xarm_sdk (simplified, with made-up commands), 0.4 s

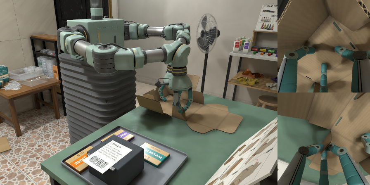R 615 -101 49, 14 0 -99, 1 100 0, 0, tips 0 -9 146, 6 4 146, -5 4 146. L 505 19 16, 1 1 -100, 26 96 1, 58, tips 0 42 146, 30 -17 144, -30 -17 145. Base. Camera 958 -859 454, -56 74 -38, 80 60 1
right.set_servo_cartesian([615.2, -101.0, 49.3, -179.9, 8.3, 179.6])
right.set_gripper_position(0)
right.move_thumb(0.0, -9.3, 146.4)
right.move_index(5.7, 4.0, 145.8)
right.move_middle(-5.1, 3.9, 146.1)
left.set_servo_cartesian([504.7, 19.4, 15.8, 179.3, 0.4, 164.6])
left.set_gripper_position(348)
left.move_thumb(0.0, 41.7, 145.8)
left.move_index(30.1, -16.8, 144.3)
left.move_middle(-30.5, -17.2, 144.6)
base.move(0.0, 0.0, 0.0)

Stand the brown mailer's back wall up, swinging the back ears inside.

right.set_servo_cartesian([615.8, -100.2, 48.8, -179.9, 8.2, 179.6])
right.set_gripper_position(132)
right.move_thumb(0.0, 12.4, 133.2)
right.move_index(-18.5, -10.6, 125.7)
right.move_middle(20.0, -12.0, 126.0)
left.set_servo_cartesian([503.1, 18.9, 5.2, 179.9, 0.0, 164.5])
left.set_gripper_position(415)
left.move_thumb(0.0, 42.5, 146.6)
left.move_index(36.4, -21.6, 146.2)
left.move_middle(-36.7, -21.1, 146.5)
base.move(-0.1, -0.2, 0.0)
